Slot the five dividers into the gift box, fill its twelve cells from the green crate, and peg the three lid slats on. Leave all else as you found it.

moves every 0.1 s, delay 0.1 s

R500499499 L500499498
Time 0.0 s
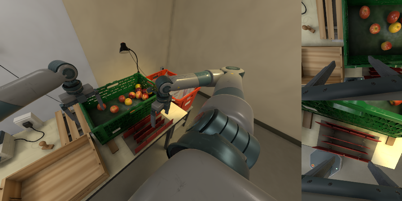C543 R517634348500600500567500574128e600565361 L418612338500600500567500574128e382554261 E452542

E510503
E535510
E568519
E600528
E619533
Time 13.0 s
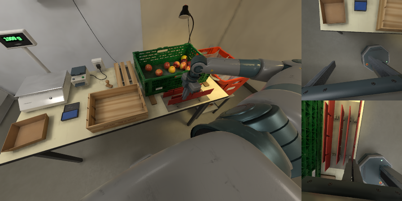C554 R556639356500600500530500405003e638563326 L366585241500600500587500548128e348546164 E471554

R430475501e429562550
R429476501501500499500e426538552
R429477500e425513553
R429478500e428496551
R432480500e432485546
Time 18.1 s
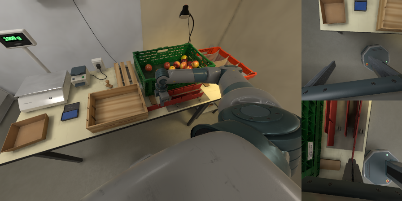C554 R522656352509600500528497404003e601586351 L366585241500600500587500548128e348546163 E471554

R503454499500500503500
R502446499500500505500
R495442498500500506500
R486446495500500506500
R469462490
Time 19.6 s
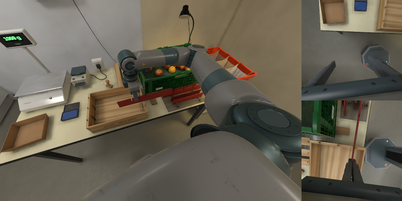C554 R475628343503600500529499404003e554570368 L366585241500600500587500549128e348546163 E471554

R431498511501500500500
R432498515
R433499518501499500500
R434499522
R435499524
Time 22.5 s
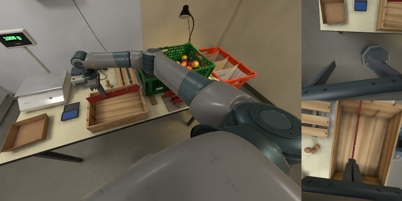C554 R422637357504600501530500405003e505569357 L366585241500600500587500548128e349546163 E471554

R501512499500500501500
R502512500499500503500
R503512500499500504500
R503514500499500504500
R503516500
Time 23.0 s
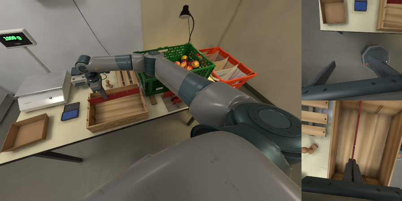C554 R422642357501600501530500405003e506573357 L367585241500600500587500548128e349546163 E471554

R502522500
R502527500
R502531500
R502532500
R502528499
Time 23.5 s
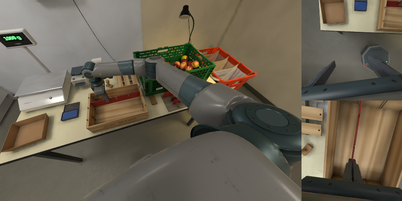C554 R422652357500600500530500405003e508578356 L366585241500600500587500549128e349546163 E471554

R502522499
R502513500
hold
hold
hold
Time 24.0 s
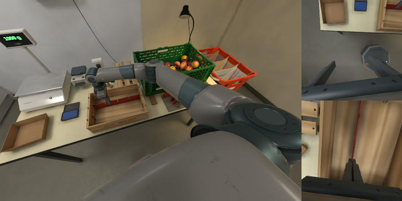C554 R422659357499600500530500405003e508582355 L366585241500600500587500548128e349546163 E471554

hold
R502502499500500500512
hold
hold
hold
hold
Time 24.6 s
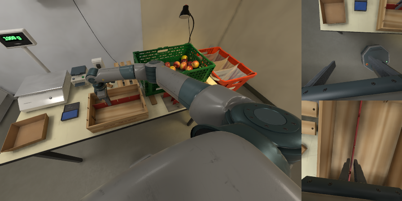C554 R423660357500600500530500405015e508583355 L366585241500600500587500548128e349546163 E471554

hold
R501498500
hold
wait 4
R501487499
R501475499
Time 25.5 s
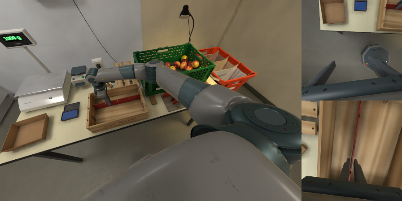C554 R423660357500600500530500405015e508583355 L366585241500600500587500548128e349546163 E471554

R501459500
R503450500
R511445502
R523447504
R540455508501500500500
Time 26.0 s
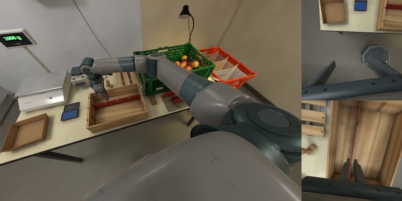C554 R424643357499600500530501405015e509575358 L367585241500600500587500548128e349546163 E471554

R554464511
R565472513502500500500
R568475514502500500500
R569476514502500500500
R569477514
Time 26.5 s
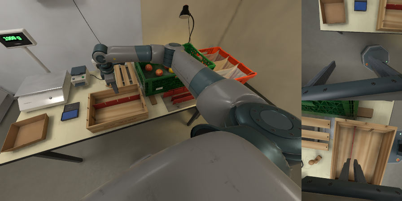C554 R446629362498600503530504405015e529567366 L366585241500600500587500548128e349546163 E471554

R569477514501500500500
R569477514501500500500
R569476514502500500500
R570477514502500500500
R571483514502500500500
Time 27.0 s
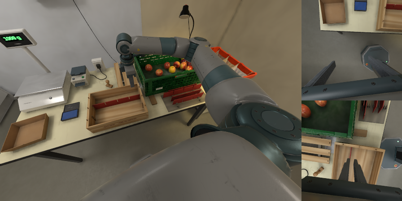C554 R473620368497600506530507405015e556562369 L366585241500600500587500548128e348546163 E471554

R571489514
R572494515502500500500
R572498515
R572503514502500500500
R570509514502500500500
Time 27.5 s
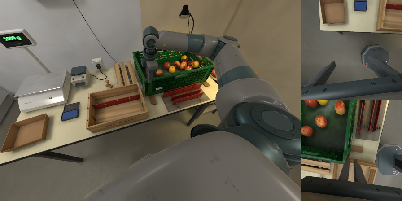C554 R501616374497600509530509405015e585559364 L366585241500600500587500549128e348546163 E471554

R567520513502500500500
R563531513502500500500
R561538512
R559541512502500500500
R559541511502500500500
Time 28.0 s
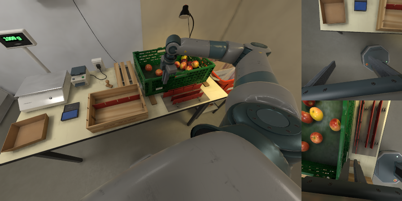C554 R527627380496599511530512405015e610561352 L366585241500600500587500548128e348546163 E471554

R558541511502500500500
R554539510502500500500
R548537509502500500500
R534531506
R520524504
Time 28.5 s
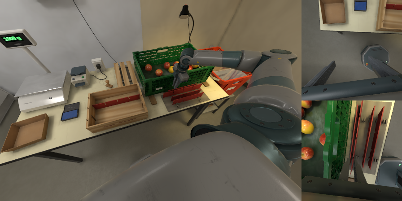C554 R549643385496599513530514406015e626561340 L366585241500600500587500548128e348546163 E471554

R509514501
hold
hold
hold
hold
hold
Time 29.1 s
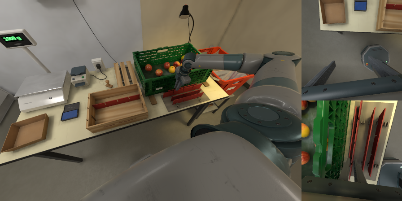C554 R552648386496599514530515406015e628562337 L366585241500600500587500548128e348546163 E471554

hold
R499500499
hold
hold
R500499499
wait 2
R492500496
R482501494
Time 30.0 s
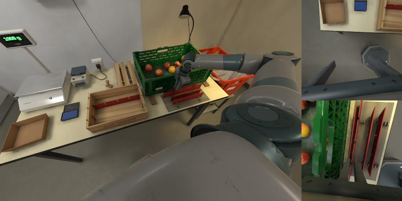C554 R552648385496599514530515406015e628562337 L366585241500600500587500548128e348546163 E471554

R470503490e481507517
R463504488
R460504487
R462505487
R471508490500500501500
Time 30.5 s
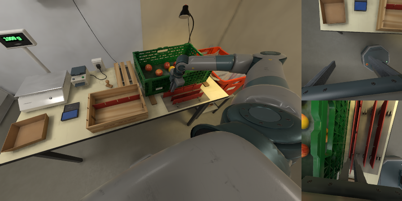C554 R541650382496599514530515406015e621565343 L366585241500600500587500548128e348546163 E471554

R482512493
R492515496
R498514498
R500510499
hold
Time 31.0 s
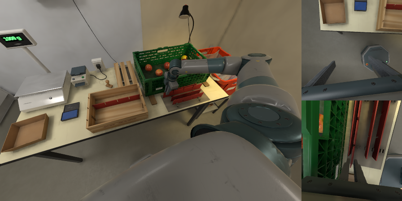C554 R533654379495599514530515406015e616569347 L366585241500600500587500548128e348546163 E471554

hold
R500500499500500500485
hold
R500499500
hold
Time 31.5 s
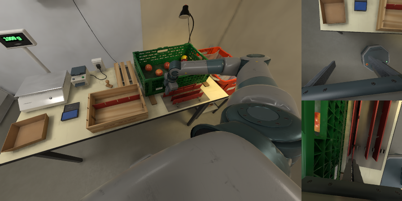C554 R533656379495599514530515406003e616570347 L366585241500600500587500548128e348546163 E471554

hold
hold
R500489500
R501479499
R502469497499500499500
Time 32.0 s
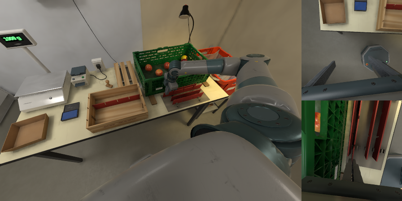C554 R533655379495599513530514406003e615570347 L366585241500600500587500548128e348546163 E471554

R501463494496500498500
R495459487491500497500
R486457480487500496500
R468460476489499496500e466492525
R451466474
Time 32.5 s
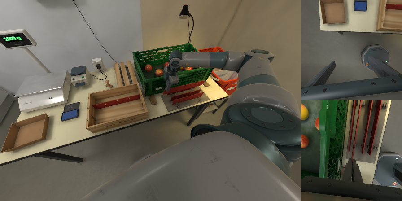C554 R531641376497600506530507405003e614566349 L366585241500600500587500548128e348546163 E471554

R440470474
R435474474499500498500
R434477475
R433481474
R432486474
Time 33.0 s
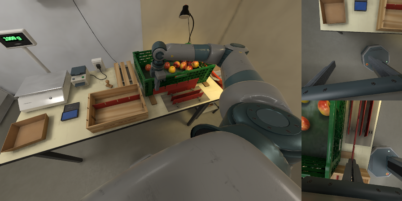C554 R509629366501600500530500405003e593565361 L366585241500600500587500548128e348546163 E471554

R431491473501500500500e425502519
R430495473e423501515
R431497474
R431498473500500500500
R431498474
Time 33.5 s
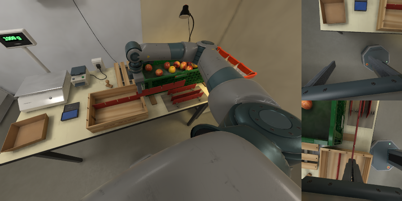C554 R480625356502600501530500405003e563566368 L366585241500600500587500548128e348546163 E471554

R430498473501500500500
R431499473501500500500
R431499473
R431499474501500500500
R431499474
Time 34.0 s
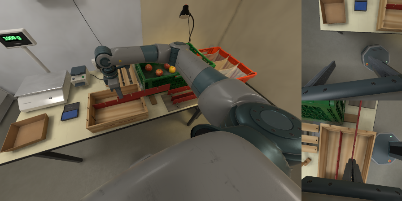C554 R452625345503600501530500405003e532567367 L366585241500600500587500549128e349546163 E471554

R431498474501500500500
R431498474
R432498474501500500500
R435499475
R442502478
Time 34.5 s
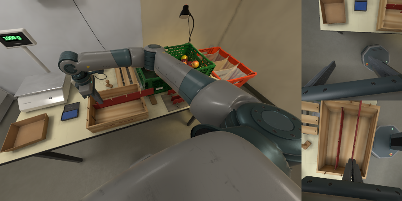C554 R423625335504600501530500405003e503565357 L366585241500600500587500548128e349546163 E471554

R460507485
R479512492
R493511497
R500506499500500500500
hold
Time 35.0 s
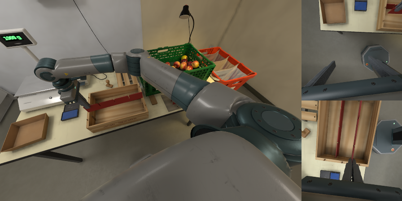C554 R408628329504600502530501405003e488565348 L367585241500600500587500549128e349546164 E471554

hold
R501499500
hold
R501502500
R500507498
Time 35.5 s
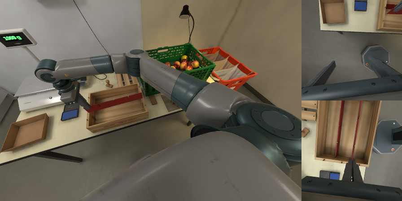C554 R407629329504600502530500405003e488566347 L367585241500600500587500548128e349546163 E471554

R500511498
R499512498
R499511499
R500511499
R500511499
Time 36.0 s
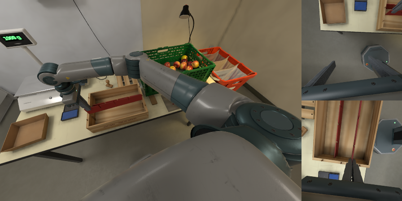C554 R407633328504600501530500405003e487568346 L367585241500600500587500548128e349546163 E471554

R501512499
R501512499500500501500
R502511499499500504500
R502511500498501505500
R502513500
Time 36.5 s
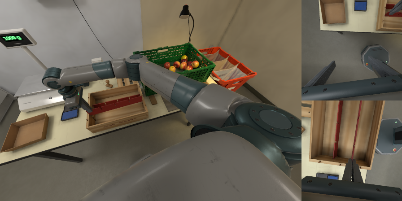C554 R407638328504600502530500405003e488571346 L367585241500600500587500548128e349546163 E471554

R502518500499500502500
R502524499
R502529499
R502531499
R502529499
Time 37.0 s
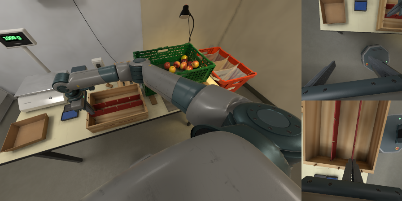C554 R407646328500600500530500404003e491576347 L367585241500600500587500548128e349546163 E471554

R501524499
R502517499
hold
hold
hold
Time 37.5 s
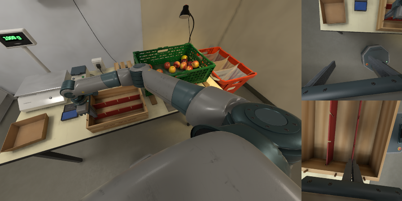C554 R407656328500600500530500405003e491581345 L367585241500600500587500548128e349546163 E471554

R501501499500500500512
hold
hold
hold
hold
